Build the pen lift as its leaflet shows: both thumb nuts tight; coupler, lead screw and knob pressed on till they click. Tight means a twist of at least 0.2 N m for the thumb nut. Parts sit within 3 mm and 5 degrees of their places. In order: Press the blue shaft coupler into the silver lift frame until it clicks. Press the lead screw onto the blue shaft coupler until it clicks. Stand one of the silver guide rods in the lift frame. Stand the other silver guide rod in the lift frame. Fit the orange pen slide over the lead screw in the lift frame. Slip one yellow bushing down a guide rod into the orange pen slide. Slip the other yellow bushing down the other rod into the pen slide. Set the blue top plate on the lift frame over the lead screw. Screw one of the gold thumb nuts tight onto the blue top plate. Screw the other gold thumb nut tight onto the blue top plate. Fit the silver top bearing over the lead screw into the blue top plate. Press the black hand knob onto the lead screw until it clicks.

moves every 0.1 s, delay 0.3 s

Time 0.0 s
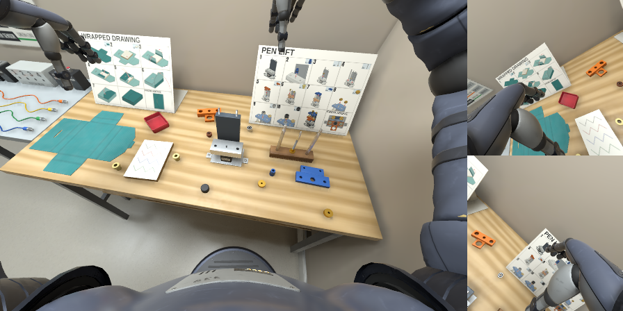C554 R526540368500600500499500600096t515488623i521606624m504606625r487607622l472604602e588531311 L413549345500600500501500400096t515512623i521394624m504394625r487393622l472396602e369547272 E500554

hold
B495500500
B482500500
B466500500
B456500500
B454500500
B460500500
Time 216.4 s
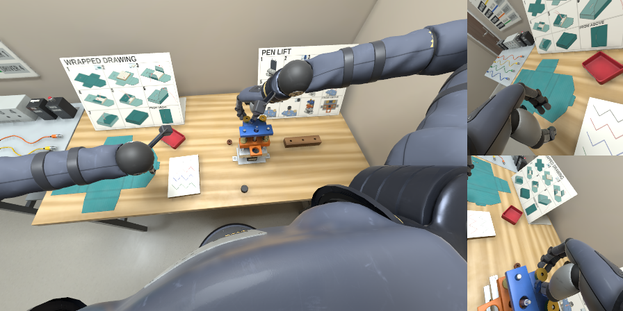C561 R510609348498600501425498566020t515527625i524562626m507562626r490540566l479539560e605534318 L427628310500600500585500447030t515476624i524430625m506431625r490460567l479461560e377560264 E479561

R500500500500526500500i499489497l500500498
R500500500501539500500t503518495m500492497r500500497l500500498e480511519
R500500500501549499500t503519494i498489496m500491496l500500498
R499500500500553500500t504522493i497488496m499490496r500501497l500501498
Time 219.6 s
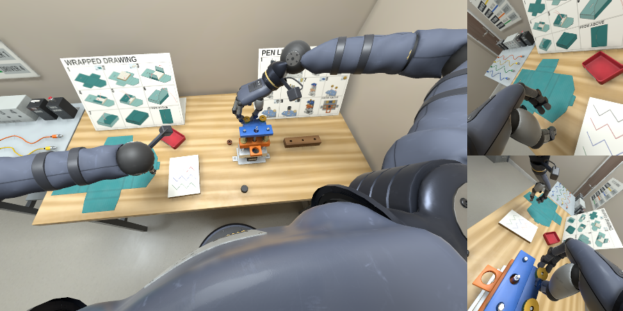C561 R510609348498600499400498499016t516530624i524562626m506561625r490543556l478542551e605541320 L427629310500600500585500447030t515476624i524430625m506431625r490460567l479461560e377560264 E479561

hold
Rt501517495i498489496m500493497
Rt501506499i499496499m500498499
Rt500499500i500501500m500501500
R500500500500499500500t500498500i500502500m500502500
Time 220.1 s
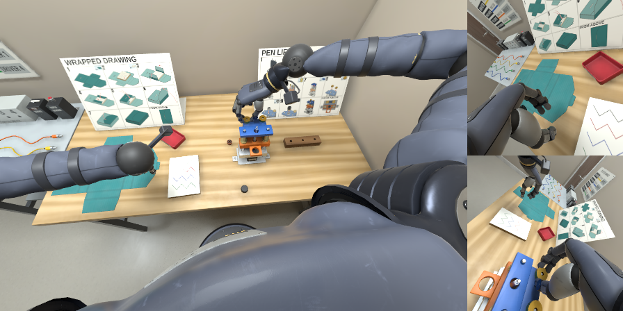C561 R510609348497600500400497505018t516529625i524562626m506561625r490543556l478542551e606541319 L427629310500600500585500447030t515476624i524430625m506431625r490460567l479461560e377560264 E479561

R500500500500496500500t500497500i500503500m500503500
R500500500500484500500t501496500i500504500m500504500
R500500499500471500500t500496499i500506499m500506500r500500503l500498504
R500500500500460500500t499498499i500504499m500504500r500499504l500499503
R500500501500452500500t499500500r500498507l501498506
R499500500500448500500r500499504l500500503e460502527
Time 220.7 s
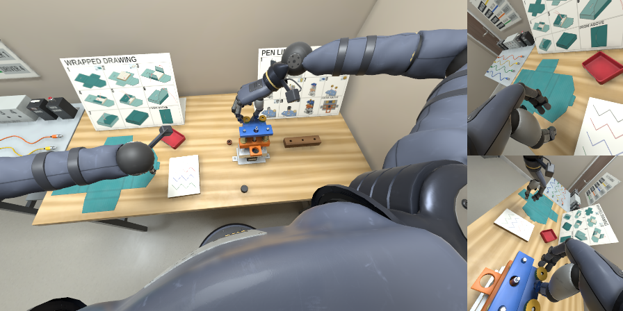C560 R510609348497600500400497494025t516526625i524566626m506565625r490543556l478542551e605541320 L426628310500600501585500447030t515476624i524430625m506431625r490460567l479461560e377560264 E479561

R499500500500447500500i500499500r500501503l500500503
R499500500500447500500r500500502l500500502
R500500499500447499500r500500502
R500501500500446499500
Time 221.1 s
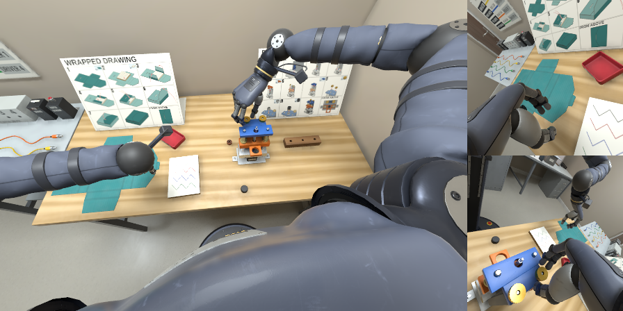C561 R510609347498600498427497431030t516524624i524570625m506569625r490541562l478540556e592543329 L426628310500600500585500447030t515476624i524430625m506431625r490460567l479461560e377560264 E479561

R500500500500446499500r500499501l501500501e457496512
R500500500501447499500r500499501e462490508
R500500501502447499500r500499501e466480504
R500500500501446499500l500499501e467473501
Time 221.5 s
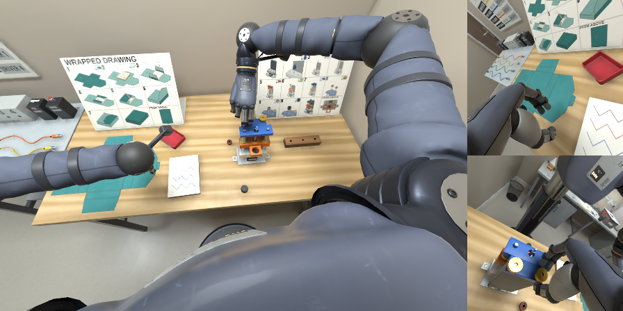C561 R510609347499600497490497401030t516524625i524569625m506569625r490541564l478540558e573544338 L427628310500600500585500447030t515476624i524430625m506431625r490460567l479461560e377560264 E479561

R500500500501446499500
R500499500501447499500e484479497
R501499500501447500500e488474495
R501500500500447500500
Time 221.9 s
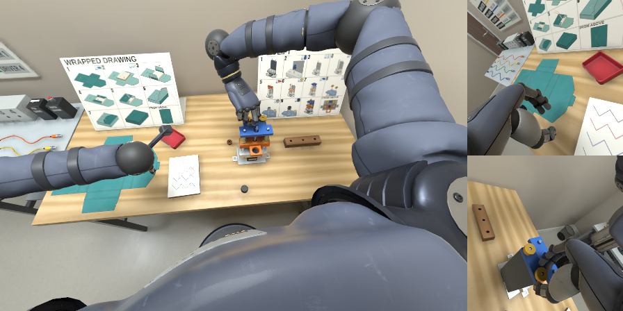C561 R510609347501600497566497425030t516524625i524569625m506569625r490540566l479540559e558537340 L427628310500600500585500447030t515476624i524430625m506431625r490460567l479461560e377560264 E479561

R501500500500447499500
R501500500500447500500e513486495
R500500500500447500500e523490495
R500499500500447500500
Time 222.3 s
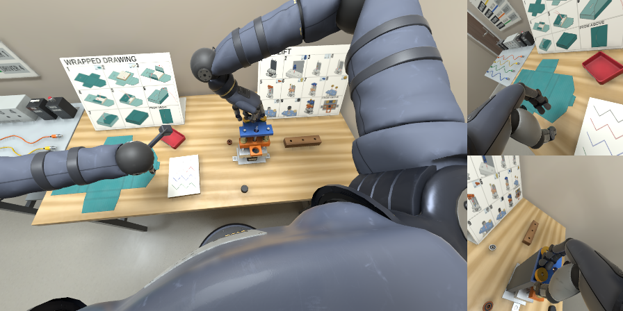C561 R510609348503600500600497508030t516524625i524569625m506569625r490540566l479539560e554528339 L427628310500600500585500447030t515476624i524430625m506431625r490460567l479461560e377560264 E479561

R500500500500448500500
R500500499500448501500e553510489
R501500499500447501500e566524484
R502500500500447501500e568526476
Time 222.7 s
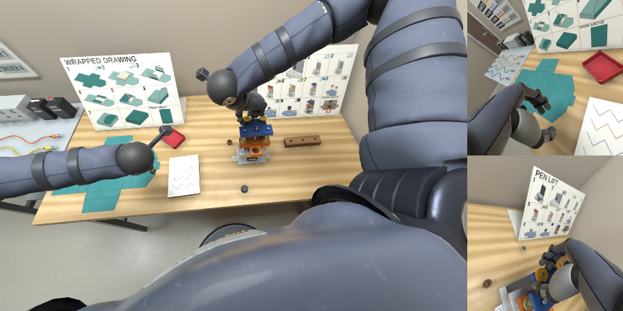C561 R511609348502600502562497579030t516524625i524569625m506569625r490540566l479539560e563524336 L427628310500600500585500447030t515476624i524430625m506431625r490460567l479461560e377560264 E479561

R502500501500448501500
R501500501501452501500
R500500501500456501500e531502476
R500500501500466501500
